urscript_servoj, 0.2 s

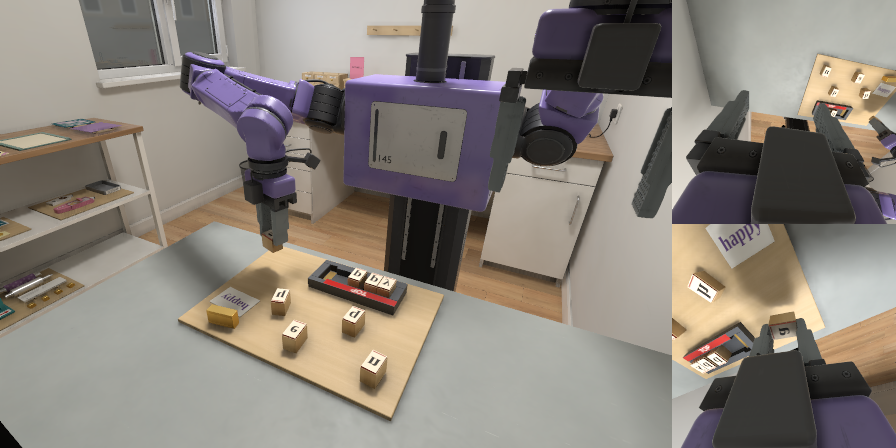R joints 119 57 65 128 -48 -97 115, 391 -181 89, 0 0 -100, -32 -95 0, 35. L joints 153 13 18 67 16 -110 46, 553 252 328, 0 0 -100, 0 -100 0, 94. Torso joints 651. Camera 889 216 436, -79 -41 -46, -47 88 1
servoj([2.0829, 0.9925, 1.1389, 2.2361, -0.8398, -1.6915, 2.0100]) # right
rq_move(160) # right
servoj([2.6733, 0.2325, 0.3124, 1.1683, 0.2771, -1.9156, 0.8044]) # left
rq_move(0) # left
set_torso([0.651])

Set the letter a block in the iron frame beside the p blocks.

servoj([2.0012, 0.8925, 1.2429, 2.2162, -0.8303, -1.7079, 1.6519]) # right
rq_move(187) # right
